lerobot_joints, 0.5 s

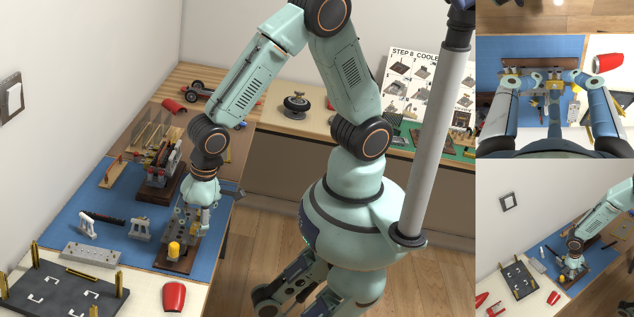R joints -13 20 119 -3 32 -22, 394 96 104, 1 0 -100, 79 61 1, 23, tips 0 -20 146, 17 10 146, -15 9 146. Torso joints 270. Base. Camera 589 962 851, -25 -81 -52, -97 21 14
{"j1.pos": -13.1, "j2.pos": 20.3, "j3.pos": 118.9, "j4.pos": -3.3, "j5.pos": 32.4, "j6.pos": -21.9, "grip.pos": 16, "thumb_x.pos": 0.0, "thumb_y.pos": -20.4, "thumb_z.pos": 145.8, "index_x.pos": 17.1, "index_y.pos": 9.8, "index_z.pos": 146.3, "middle_x.pos": -15.4, "middle_y.pos": 8.8, "middle_z.pos": 146.0, "t1.pos": 270.3, "forward.pos": 0.0, "left.pos": 0.0, "turn_left.pos": 0.0}

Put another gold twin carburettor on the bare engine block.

{"j1.pos": -13.2, "j2.pos": 21.6, "j3.pos": 119.1, "j4.pos": -3.8, "j5.pos": 30.8, "j6.pos": -22.0, "grip.pos": 5, "thumb_x.pos": 0.0, "thumb_y.pos": -11.1, "thumb_z.pos": 141.7, "index_x.pos": 4.0, "index_y.pos": 2.5, "index_z.pos": 140.1, "middle_x.pos": -3.1, "middle_y.pos": 1.8, "middle_z.pos": 139.9, "t1.pos": 270.3, "forward.pos": -0.2, "left.pos": 0.0, "turn_left.pos": 0.0}
